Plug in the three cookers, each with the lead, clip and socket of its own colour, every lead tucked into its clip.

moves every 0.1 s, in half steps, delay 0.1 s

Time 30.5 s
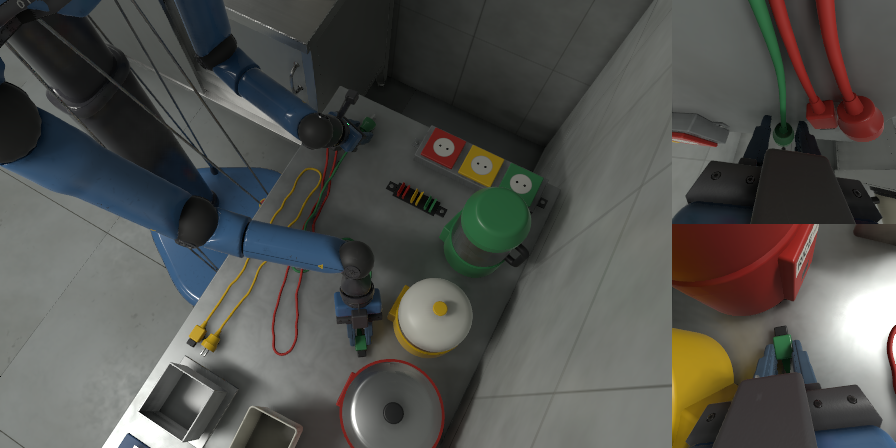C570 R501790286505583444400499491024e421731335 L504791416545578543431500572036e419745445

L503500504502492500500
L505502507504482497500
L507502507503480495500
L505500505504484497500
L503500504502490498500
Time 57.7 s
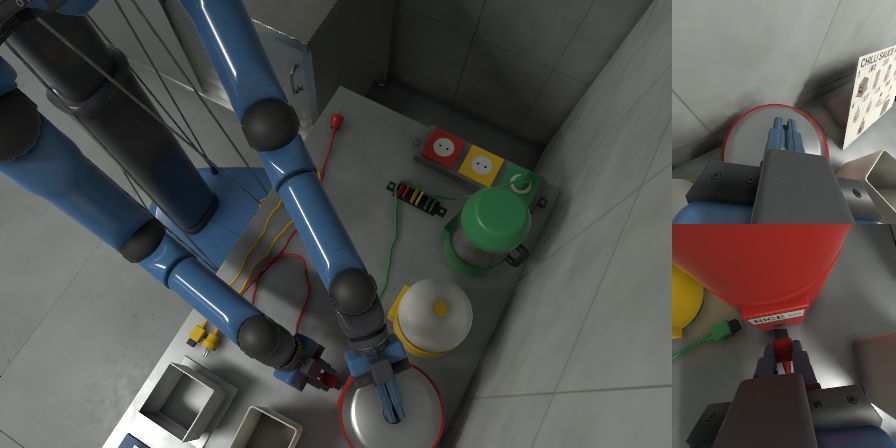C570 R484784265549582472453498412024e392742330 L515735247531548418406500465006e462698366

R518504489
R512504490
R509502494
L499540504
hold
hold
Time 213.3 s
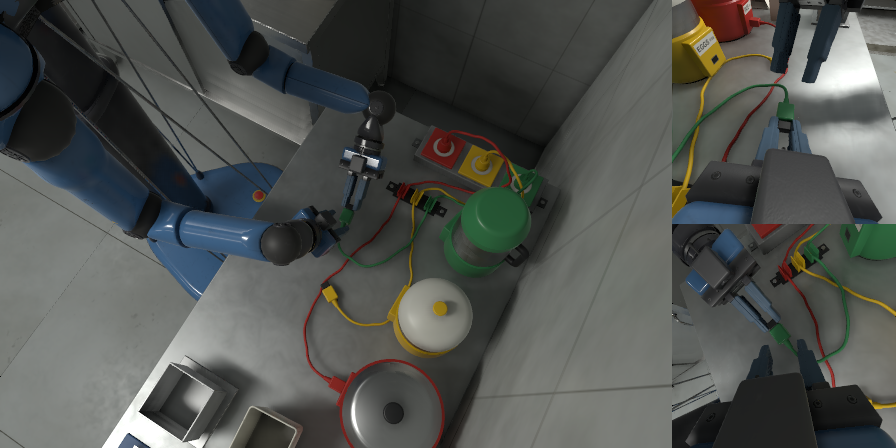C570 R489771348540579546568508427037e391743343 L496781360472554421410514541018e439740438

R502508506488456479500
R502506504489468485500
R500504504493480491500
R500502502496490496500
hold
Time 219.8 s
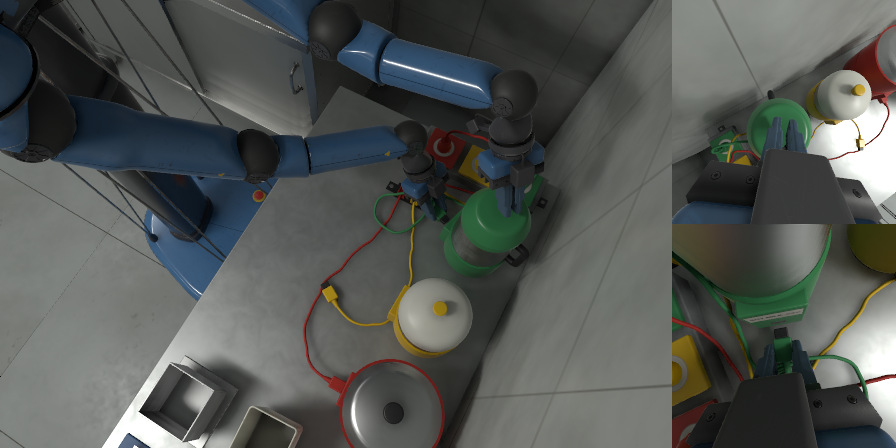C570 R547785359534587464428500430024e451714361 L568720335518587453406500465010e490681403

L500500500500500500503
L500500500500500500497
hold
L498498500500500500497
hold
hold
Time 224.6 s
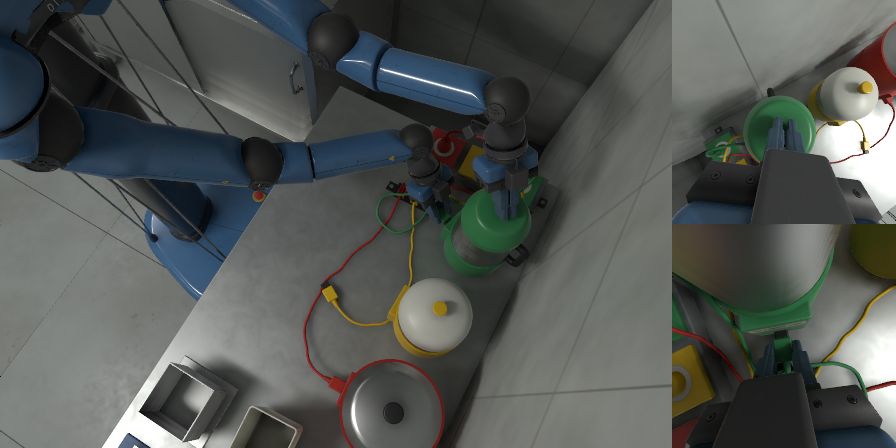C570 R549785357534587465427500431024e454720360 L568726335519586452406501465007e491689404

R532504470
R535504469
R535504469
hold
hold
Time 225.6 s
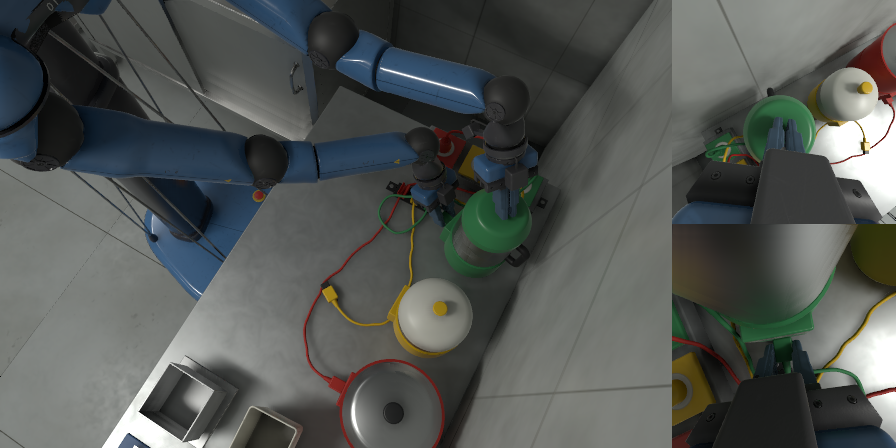C570 R551785355533588465427500431024e456718359 L568726335519585451406500465007e491690404

R493504510 L506514500
L506512500
R493502510
hold
R493502510500500502518
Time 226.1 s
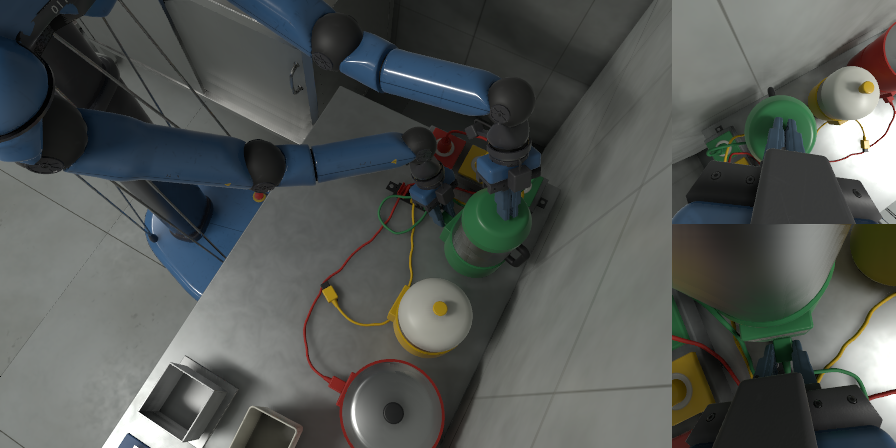C570 R551785355535586464427501431024e454721359 L568726335517587453406500465006e491689403

L502512502
hold
hold
hold
hold
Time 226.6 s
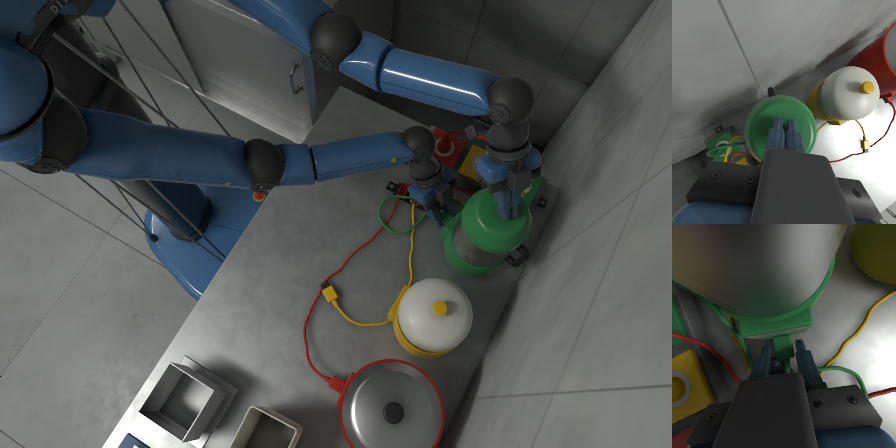C570 R550785356535587464428500431040e453721360 L568726335518586453406500465006e491689404

R500498502 L500508504
R495478508 L500484504
R489456513 L496460498
R481446511498492502500 L479458466496502498500
R472450504496482504500 L451480434492502497500
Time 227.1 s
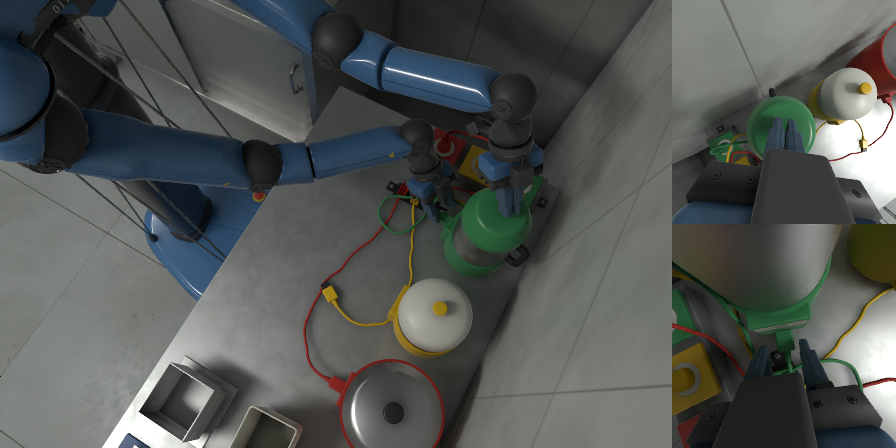C570 R549779358534587464428500430042e450725360 L568721335518586453406500465007e490687402

R467476487494468506500 L435500411488502497500
R464506471489454507497 L432514400486502497500
R459522461485440509500 L432524398484500495500
R453524456483430509500 L431528402483500493500
R447522454483426511500 L433534409479500492500
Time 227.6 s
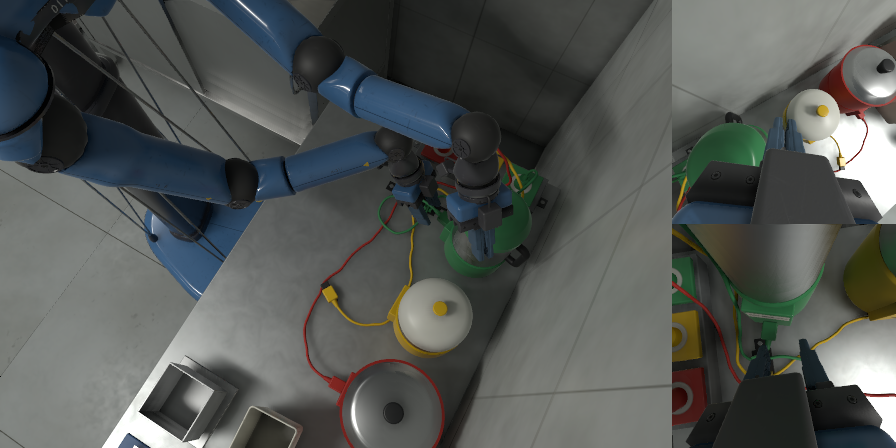C570 R540776353541586471457490410042e438735355 L553723312520580444406499466007e481695394

R445520456481426511500 L436536417475500492500
R443514455481426511500 L456536442477498490500
R441510455481424511500 L478534470481498492500
R441506457479424510500 L493520489488498495500
R441504457479424510497
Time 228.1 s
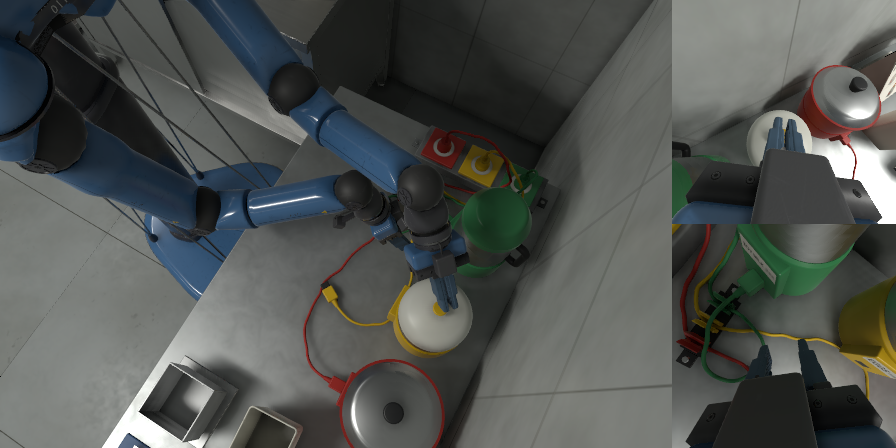C570 R523781339548587490533472410039e415747344 L539733293526565429406500465007e469709392

R439500457481424509500
R437498455481424509500 L500500500
R435496455481424507500
R435496455481424507500
R433496457482422505500
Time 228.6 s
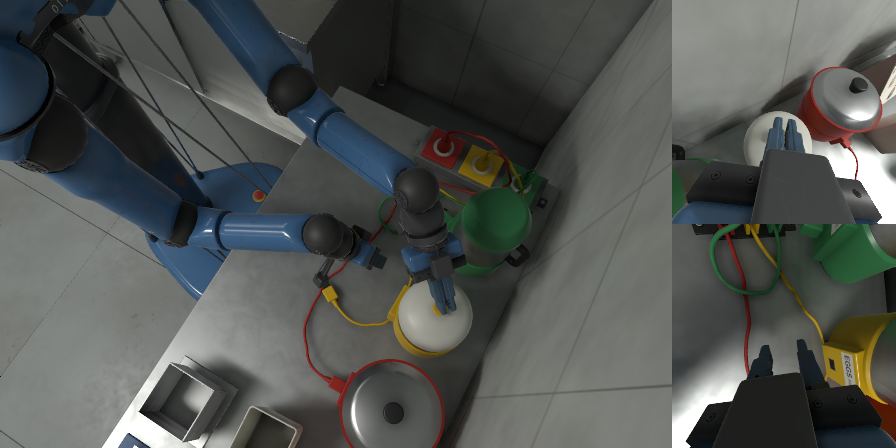C570 R508780328543590506581464454036e407749340 L539733293527565429406500465007e469709392

R433494457482422503500
R437496457484426503500
R441496461486432503500
R450496468488444503500
R462498475490454501500
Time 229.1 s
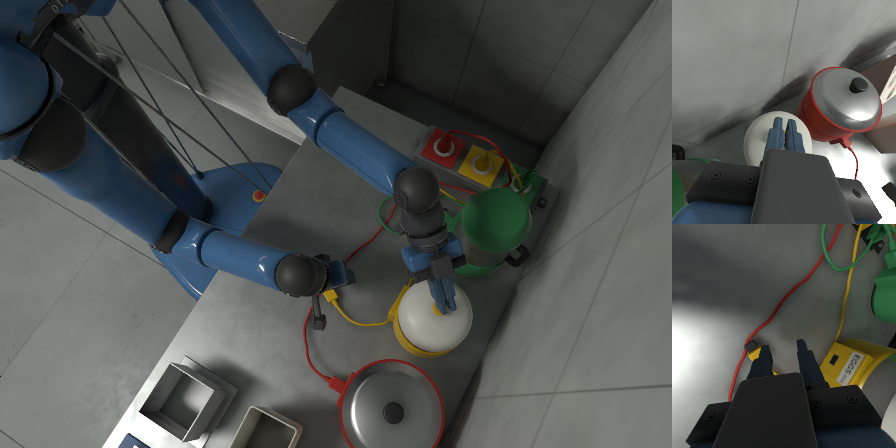C570 R489779315531593519589465528036e402750337 L539733293527565429406500465007e469709392

R473498482494466502500
R481498486496478502500
R490500493
hold
R500500500500500500500
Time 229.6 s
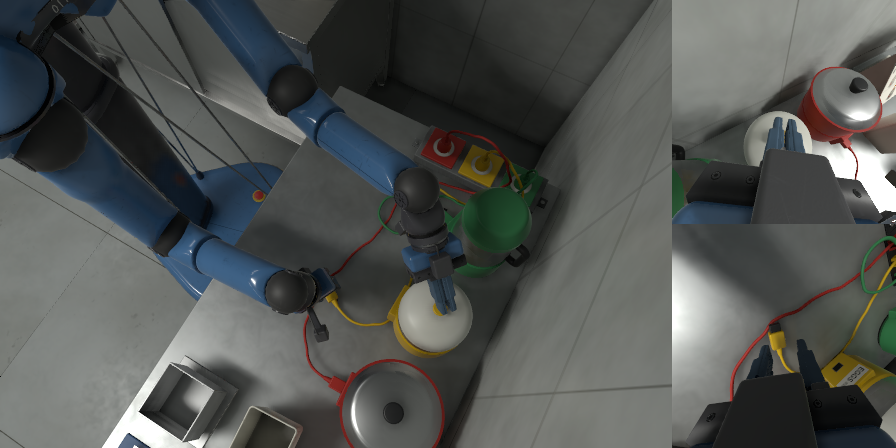C570 R483779312526594522581467549036e402750336 L539733293527565429406500465007e469709392

hold
hold
L500502500
R500502502e498490502 Le500492502
Re494482504 Le500484502
Re492474503 Le498478502
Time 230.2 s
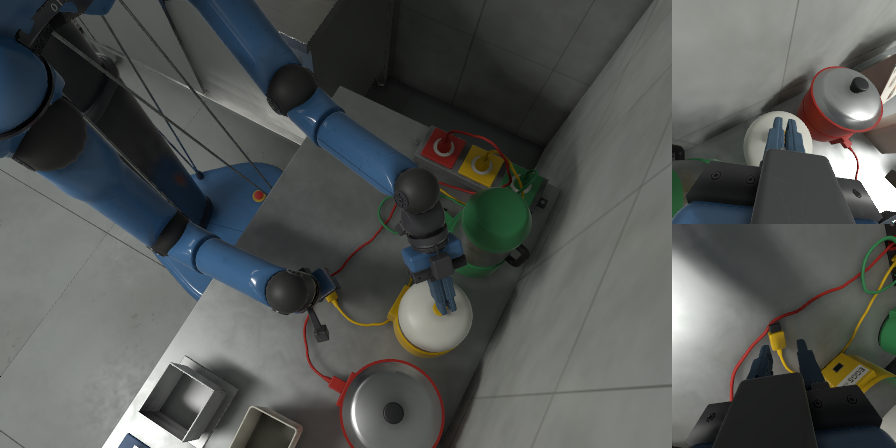C570 R483779312525594522581467549036e402749336 L539733293527565429406500465007e469709392

Re492472503 Le498476504
Re492466505 Le498470504
Re492464505 Le498466502
Re494462504 Le498464502
Re494462504 Le500464502
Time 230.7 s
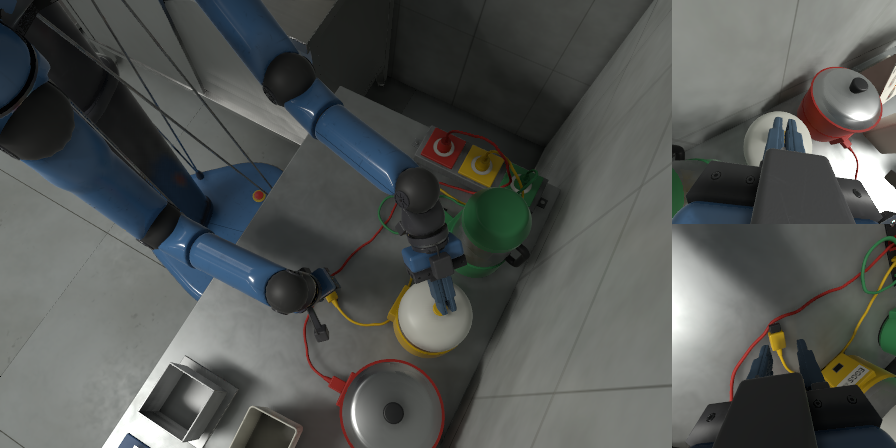C570 R483779312525594522581467549036e400741337 L539733293527565429406500465007e469701393

Re494462504 Le500462500
Re496466504 Le500464500
R500498500e498470502 Le500468500
Re498476502 L500498500e502472500
Re498482500 Le502478498
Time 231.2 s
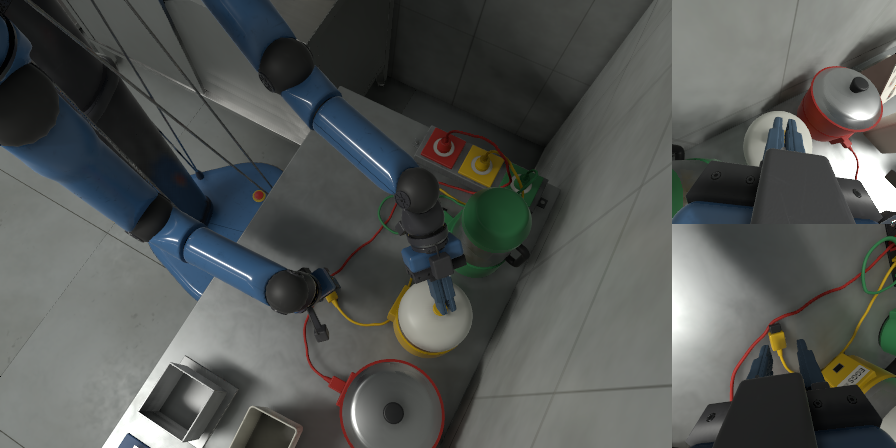C570 R483779312525594522581467549036e399730338 L539733293527565429406500465007e469690393

R500498500
hold
hold
hold
R500500500500500502500
R500504500503498508500
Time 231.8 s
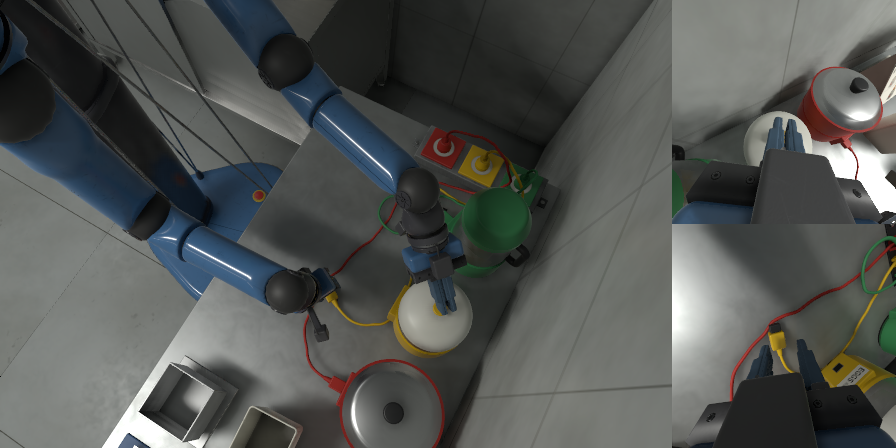C570 R483779312525594522581467549036e399729338 L539733293527565429406500465007e469689393

R502508500507498517497
R502514498512496525500
R504518496515496533500
R504518496517496537500
R504516498517494537500
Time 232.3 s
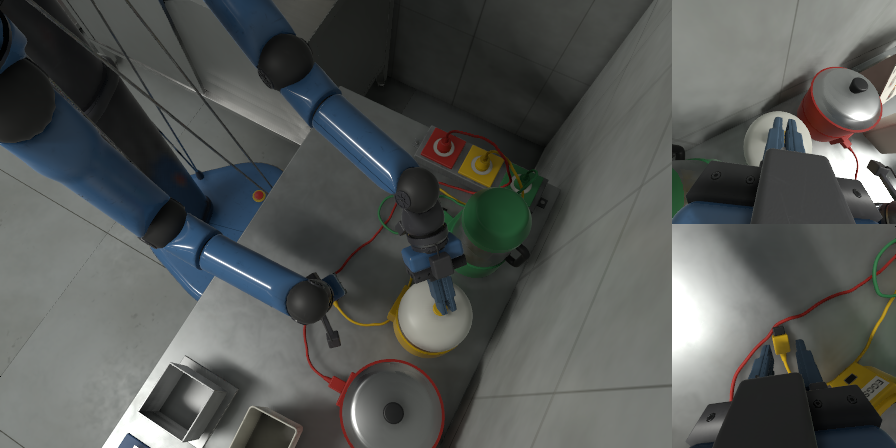C570 R484783311503595532585481548033e414724330 L539733293527565429406500465007e469689393

R502512498513496533500
R502510498510496527500
R500516500507498517500
R498522504504500506500
R498526504
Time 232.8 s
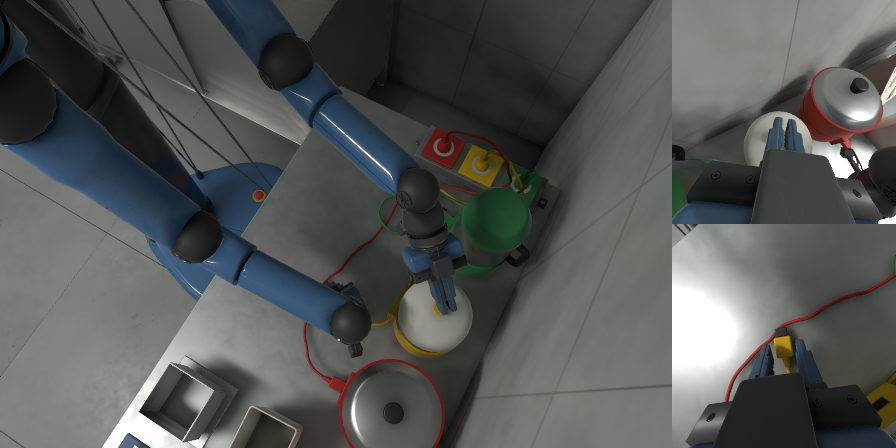C570 R485787311479589541587497550033e428717323 L539733293527565429406500465007e469689393

R498524504500500500476
R498514502
hold
hold
hold
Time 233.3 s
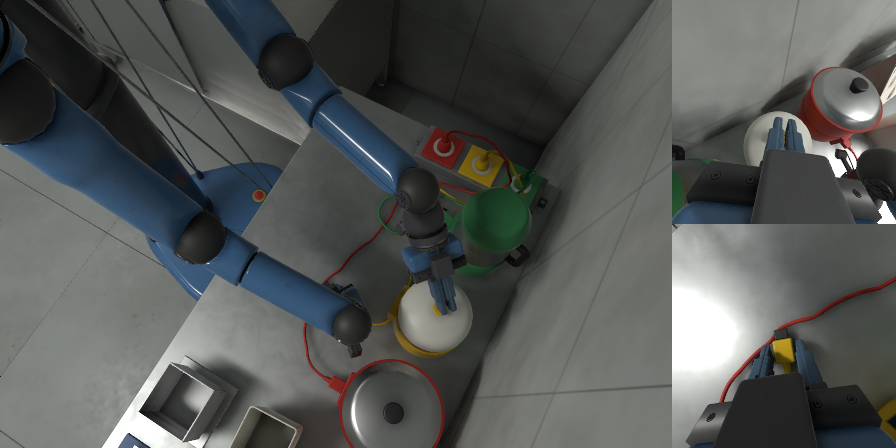C570 R484791312479589541587497550033e428717323 L539733293527565429406500465007e469689393

hold
R500496502
R502480504494506502500
R504464506490514501500
R503466514492524501500
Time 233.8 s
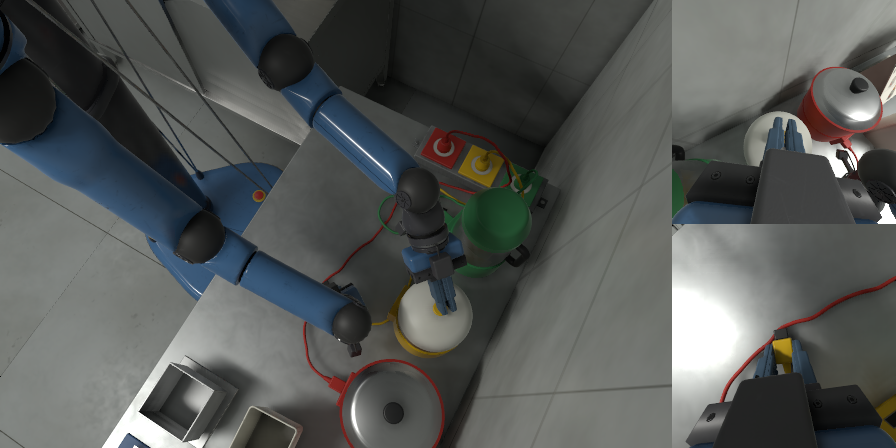C570 R484790312480589540587498548024e427718324 L539733293527565429406500465007e469689393

R498474520498532502500
R499482516500530500500
R499488510500522500500
R500494506
hold
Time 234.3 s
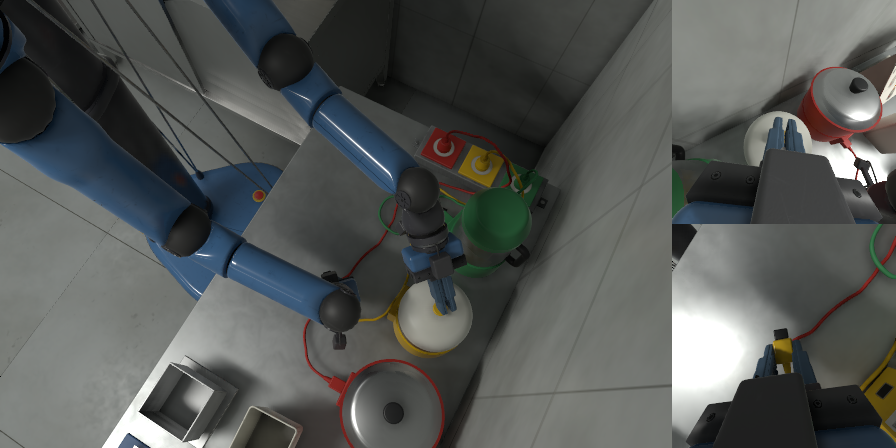C570 R485783316489591541597500525024e420722328 L539733293527565429406500465007e469689393

R500500502500500500500
hold
R500498502500502500500
R502498502500510500500
R504498506500520500500
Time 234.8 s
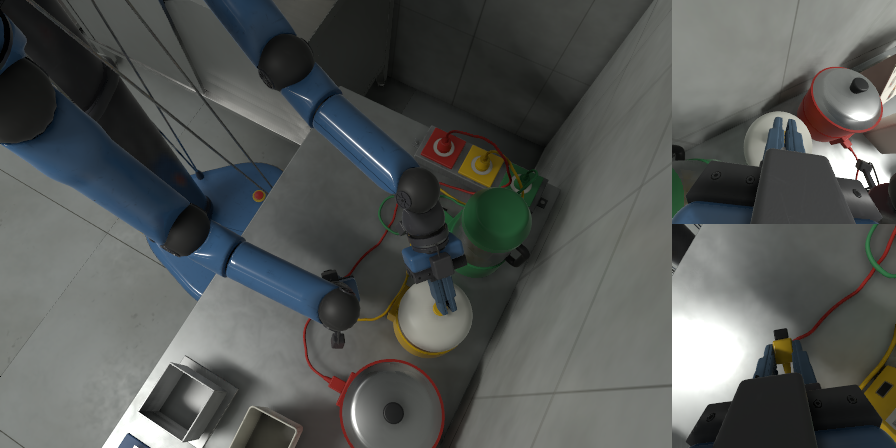C570 R485783316489591541597500525024e420722328 L539733293527565429406500465007e469689393

R507498511500532500500
R511498515500540500500
R513498517500548500500
R515498519500554500500
R515498517500556498500
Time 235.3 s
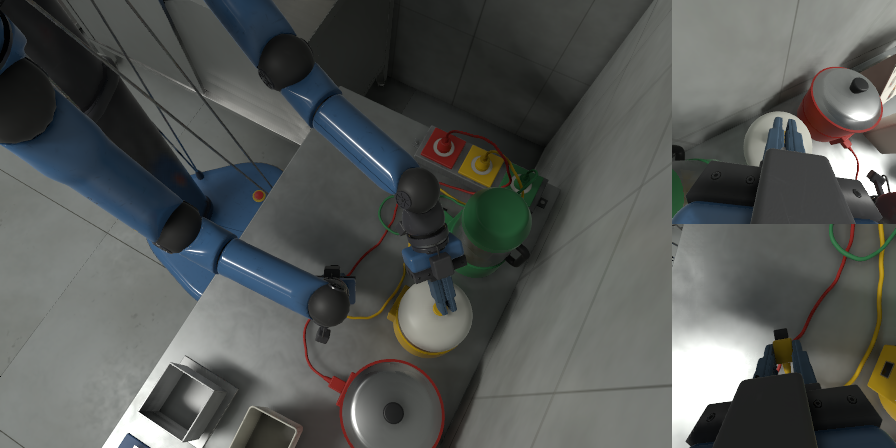C570 R487783319502591542600501493024e414724330 L539733293527565429406500465007e469689393

R515498513500556498500
R519500508500556500500
R524500504500556500500
R524500502500554500500
R524500502500554500500
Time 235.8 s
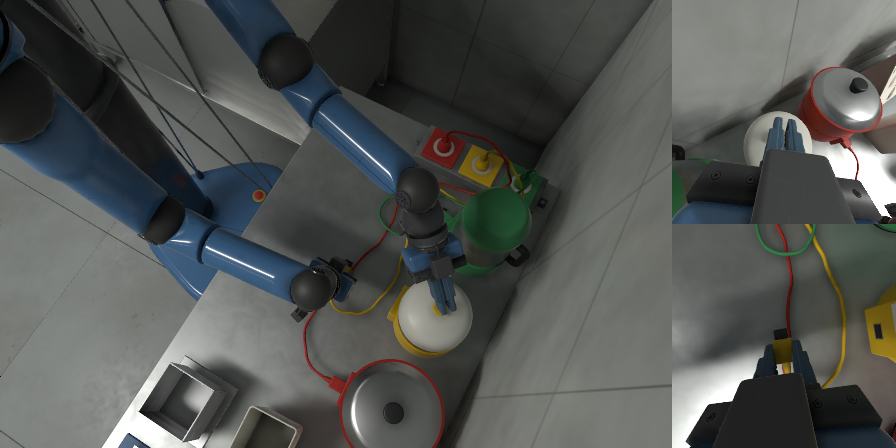C570 R493782322526591533579500439024e405728336 L539733293527565429406500465007e469689393

R522498500500556500500
R522498500500556500500
R522500498500556500500
R523500492500556500500
R521502486500556500500
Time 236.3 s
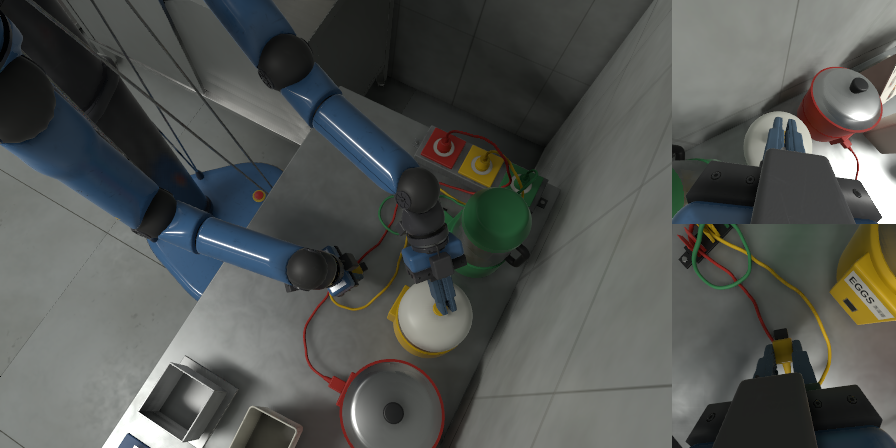C570 R499783322538591518542500409024e401728339 L539733293527565429406500465007e469689393

R521504484500556500500
R521504484500556500500
R521502482500556500500
R519504481500554500500
R522504480500552500500
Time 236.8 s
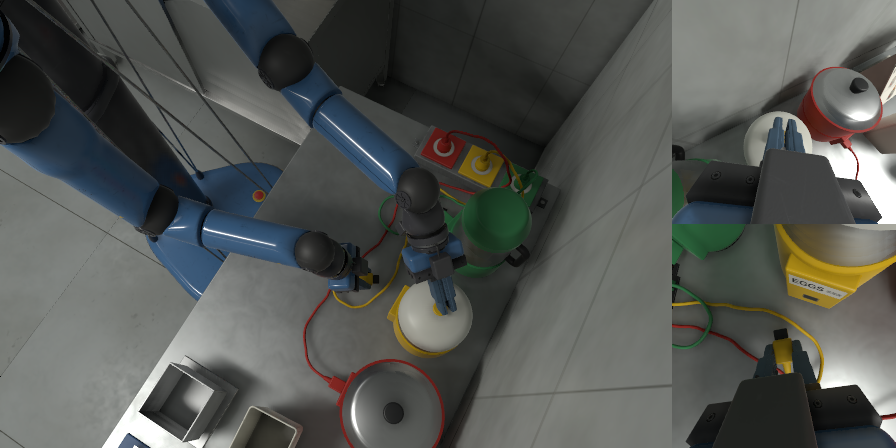C570 R505783318542591496491500400024e403728340 L539733293527565429406500465007e469689393

R524504476498548500500
R524506474498542500500
R518506479500532500500
R513502485500520498500
R507500490500510498500
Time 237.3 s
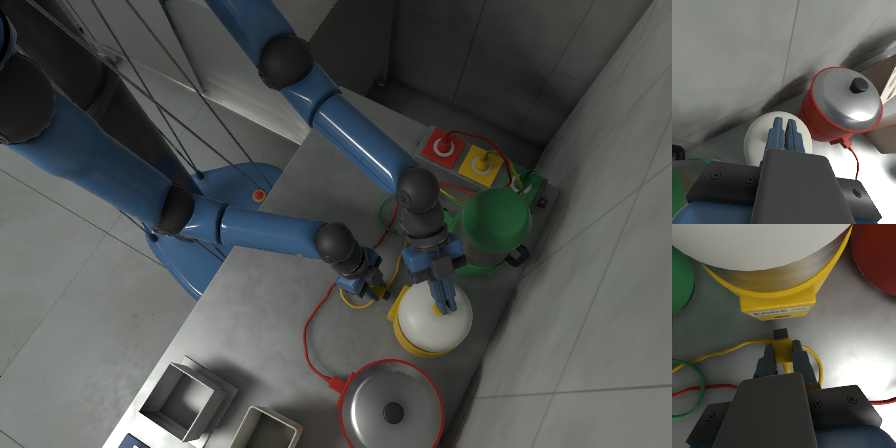C570 R511785312537591479451500413024e411726339 L539733293527565429406500465007e469689393

hold
hold
hold
L496520500
R502500500 L492540499500502500500
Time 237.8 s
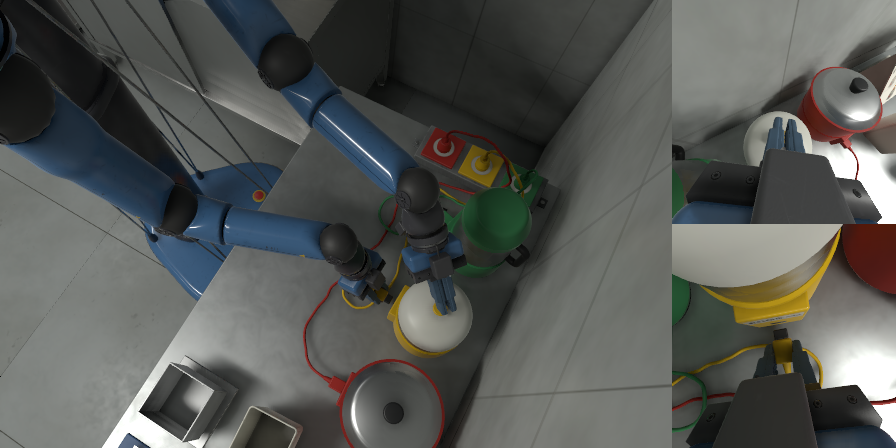C570 R512785311536590478447500415024e412726339 L539733293527565429406500465007e469689393

R508502497502504504500 L494546500
R515502493502506506500 L498538500
R519502491 L498534502
R517502489
R513502489
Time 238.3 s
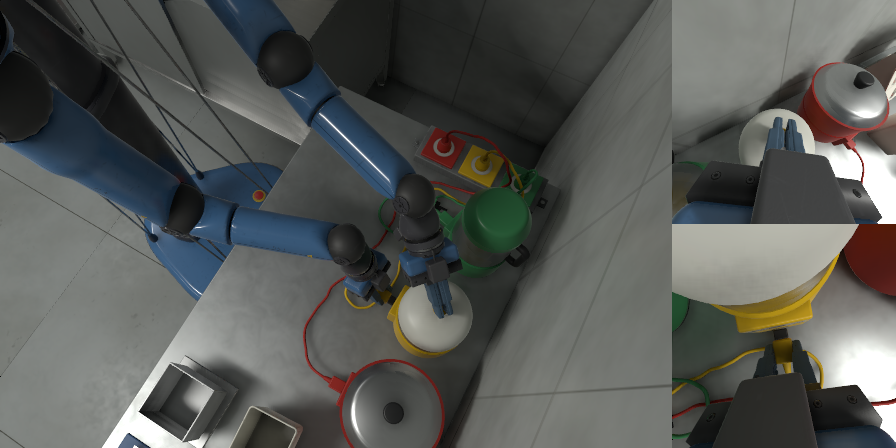C570 R514785310533591477445499416024e418724338 L538739292528562427406501465007e470686391

hold
L498534504506500504500
hold
R508504495
R519504489
R527502486
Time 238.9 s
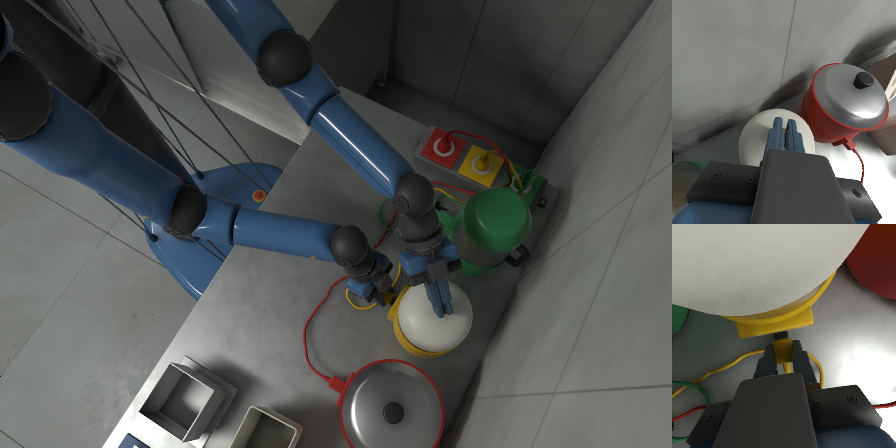C570 R515785309533592478445499416024e418724338 L539739292528562426406500465007e470686392

R534504481
R538504477
R538504477498500496500
hold
hold
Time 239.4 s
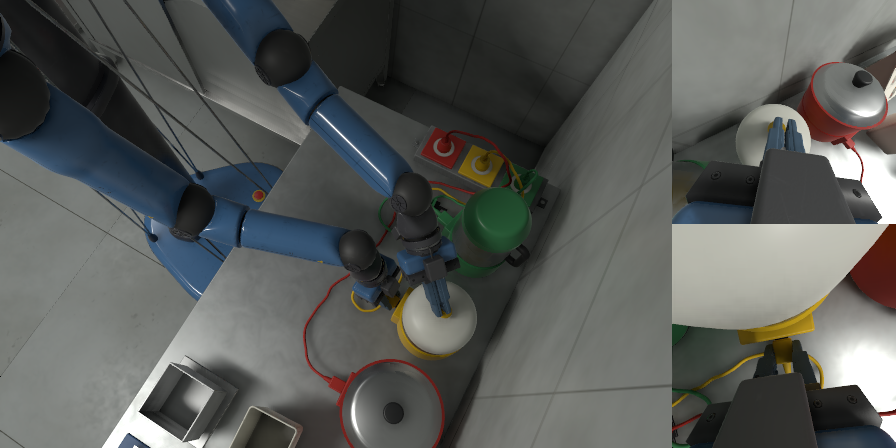C570 R518785307532592478445500417024e423722336 L538739292528562427406501465007e470686392

hold
R513504493
R504504498
R498504504 L500522502
R491502507 L500512506
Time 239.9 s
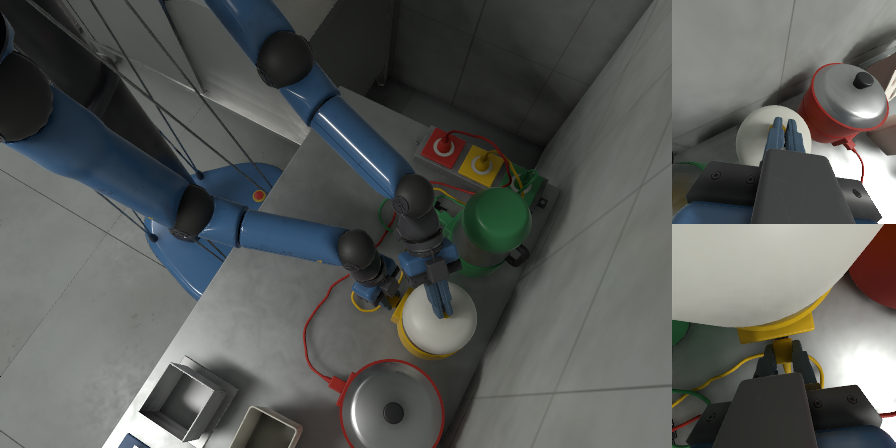C570 R518785307534592478445500416024e422723337 L539739292527562427406500465007e470686391

R491502507 L496510504
hold
L494508506
hold
hold
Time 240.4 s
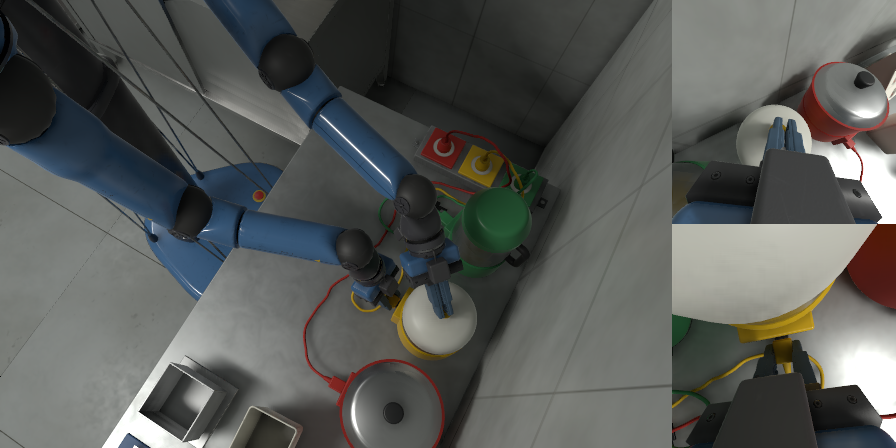C570 R518785307535591477445500417024e420723337 L539739292527564428406500465007e469688392

R496500504
R498500500500500500510
R500500500500500500509
hold
hold
R498500500
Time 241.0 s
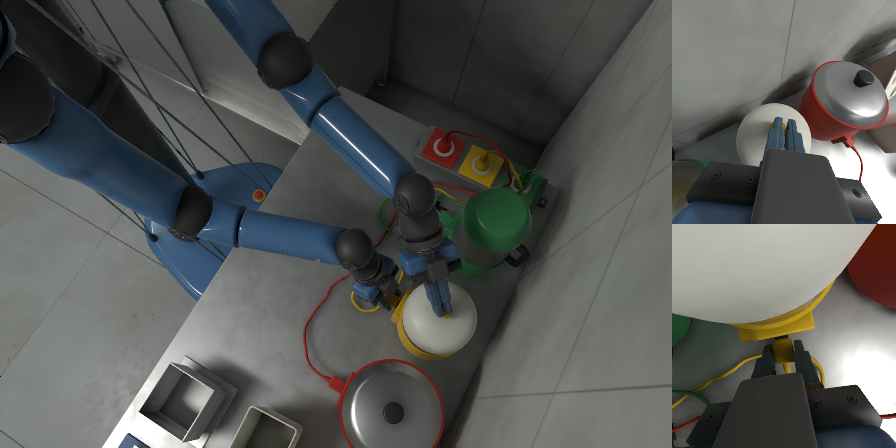C570 R518785307535591477445500417034e420723337 L538739292527564428406500465007e469688392

R494500504
R490500505
R492502505
hold
hold
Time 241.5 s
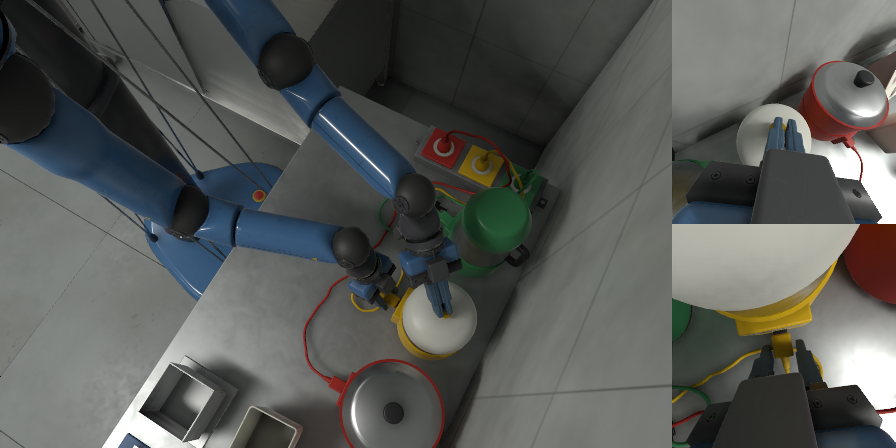C570 R516785308534591477445500417033e418724338 L538739292527564428406500465007e469688392

R502500498500500500477
hold
hold
hold
hold
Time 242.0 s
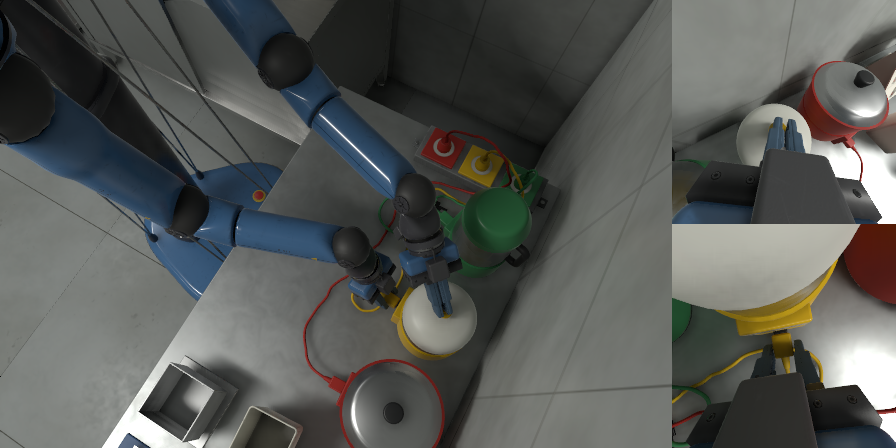C570 R516785308535591477445500417025e418724338 L538739292527564428406500465007e469688392

hold
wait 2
L500522502
R502500498 L500532502
R508500495 L496534504
R517500489
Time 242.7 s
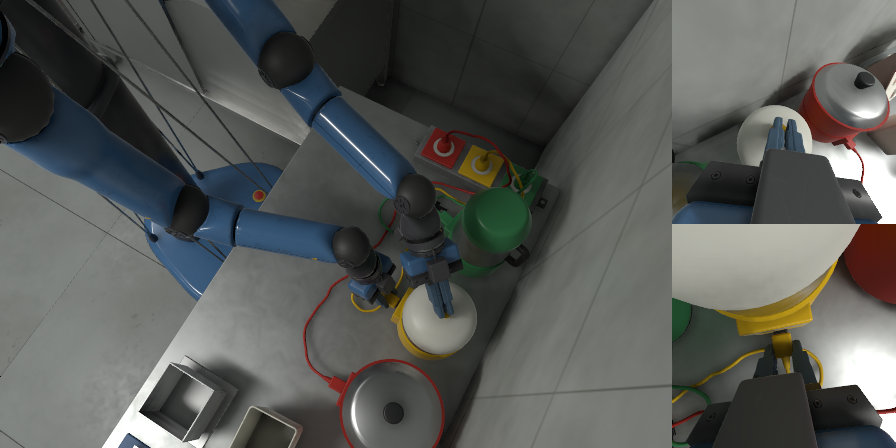C570 R516785308534591477445500417024e419724338 L539739292527562427406500465007e470686391

R525500484
R532502480
R532502478
hold
L504534498
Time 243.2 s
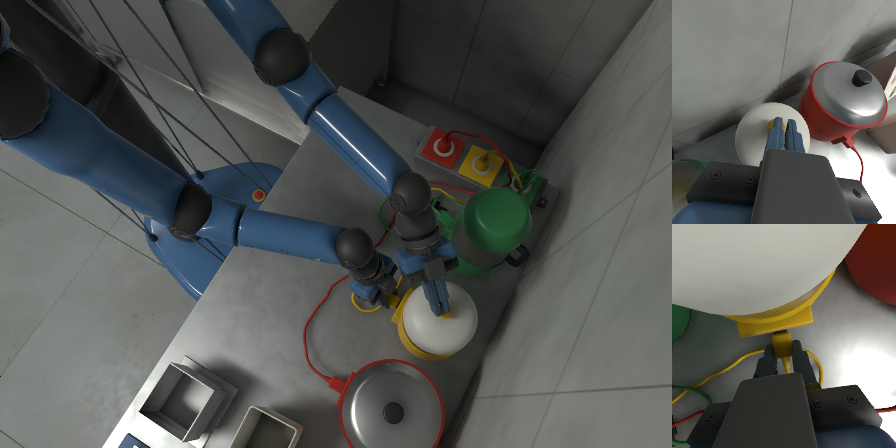C570 R517785308533592478445500416024e422722337 L537739293528562427406501465007e469687392

R521502488
hold
R517502489
R506502498
R494502506
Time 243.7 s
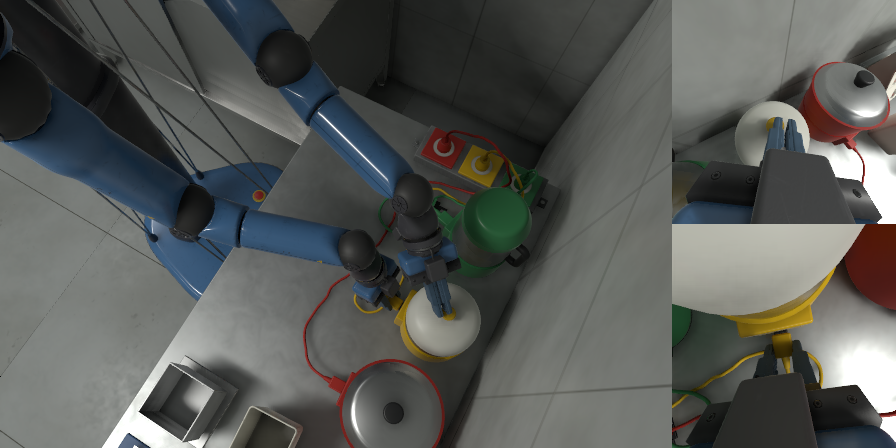C570 R518785307534591477445500417024e422722337 L538739292528562427406501465006e469687392

R491502507 L500520500
R491502507 L498510502
L500508500
hold
hold
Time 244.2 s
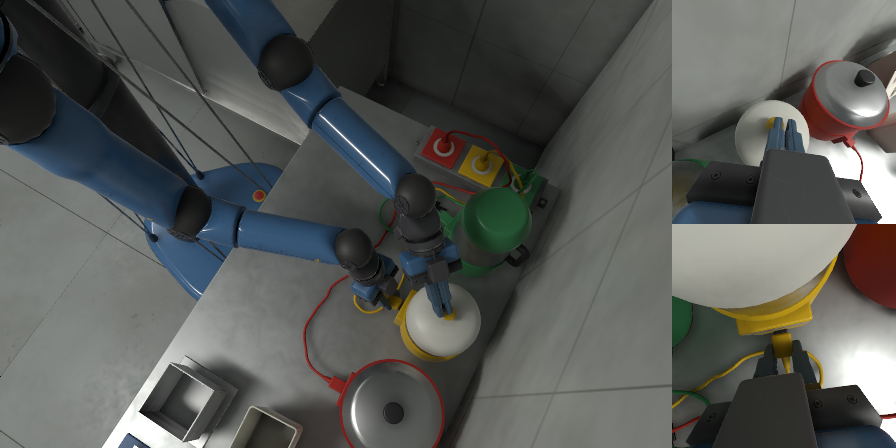C570 R518785307535591477445500417024e419724337 L538739292527564428406500465006e469688392

L500506500
hold
R492498505e492518501 L500504500e500518502
Re492532501 Le498534502
Re492538501 Le498538502
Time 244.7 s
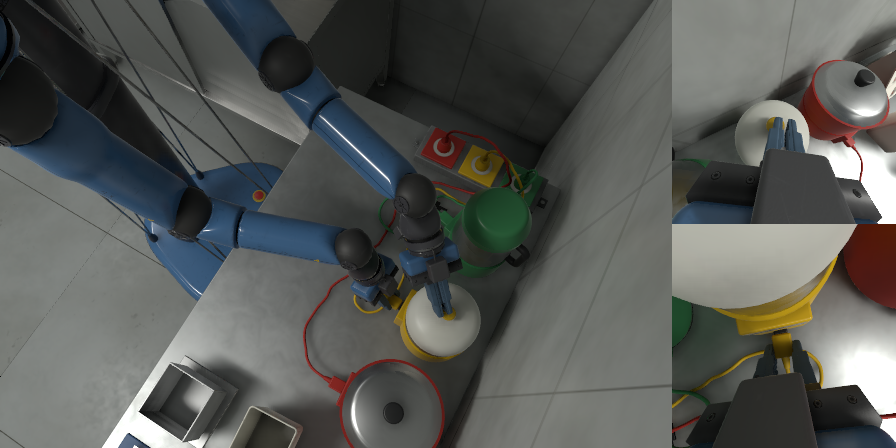C570 R518785307535591477445500417024e419727338 L538739293527564428406500465006e468692393

Re496536502 Le500536500
Re496536502 Le500536500
R496500504e498536502 L498504498e500534500
Re498530502 Le500528498
Re498524500 Le500520498
